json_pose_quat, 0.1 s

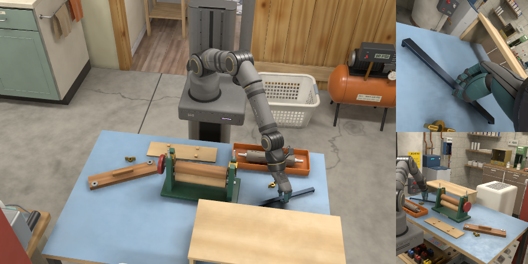R 549 356 877, 0 0 -100, 89 45 0, 10, tips 13 27 104, 21 49 106, 6 50 105. Base. Camera 1471 199 2024, -72 -12 -68, -16 99 0
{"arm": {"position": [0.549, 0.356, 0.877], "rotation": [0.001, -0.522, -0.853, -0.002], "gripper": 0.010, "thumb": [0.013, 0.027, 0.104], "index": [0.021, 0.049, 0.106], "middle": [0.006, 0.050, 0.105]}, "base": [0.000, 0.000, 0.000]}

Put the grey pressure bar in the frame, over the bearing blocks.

{"arm": {"position": [0.549, 0.355, 0.908], "gripper": 0.000, "thumb": [0.014, 0.037, 0.102], "index": [0.019, 0.043, 0.104], "middle": [0.005, 0.045, 0.103]}}
